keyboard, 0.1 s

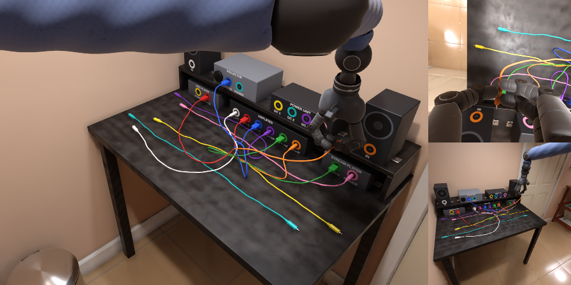R 324 581 764, 5 100 5, -74 1 68, 1, tips 0 -13 159, 15 9 160, -15 11 161. Base. Camera 775, 1 60 80, 100 -1 0

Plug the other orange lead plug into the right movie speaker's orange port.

> d21 f4 s1 x1
